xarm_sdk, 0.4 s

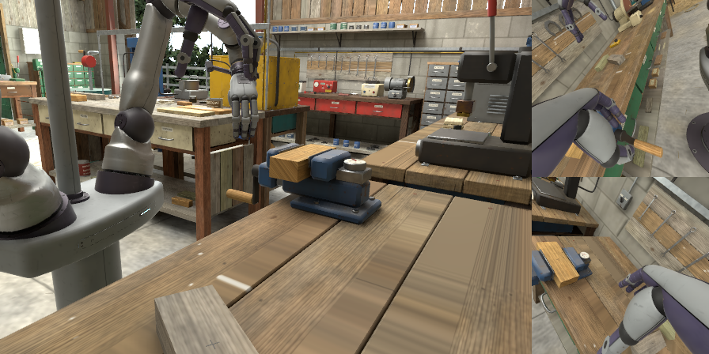R 446 -128 1149, 0 0 -100, 99 13 0, 106, tips 16 -12 136, 28 115 137, 6 116 138, -18 116 134. L 358 187 995, 0 0 -100, -48 88 0, 42, tips 17 -22 137, 25 -81 138, 6 -82 138, -15 -83 134. Camera 730 -726 1154, -29 92 -27, 95 31 3
right.set_servo_cartesian([445.7, -128.1, 1148.6, 180.0, 0.0, 97.5])
right.set_gripper_position(850)
right.move_thumb(16.4, -12.1, 135.7)
right.move_index(28.4, 114.7, 137.3)
right.move_middle(5.5, 115.7, 137.9)
right.move_ring(-17.6, 115.8, 133.9)
left.set_servo_cartesian([358.4, 186.9, 995.4, -180.0, -0.2, -151.1])
left.set_gripper_position(342)
left.move_thumb(16.7, -22.2, 136.9)
left.move_index(25.2, -80.8, 138.0)
left.move_middle(5.5, -81.6, 138.2)
left.move_ring(-14.6, -82.7, 134.0)

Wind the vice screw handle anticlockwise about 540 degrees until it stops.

left.set_servo_cartesian([354.0, 185.1, 956.8, -180.0, -0.3, -168.1])
left.set_gripper_position(349)
left.move_thumb(16.8, -21.5, 137.0)
left.move_index(24.8, -81.4, 138.6)
left.move_middle(5.5, -81.9, 138.2)
left.move_ring(-15.0, -82.5, 134.0)
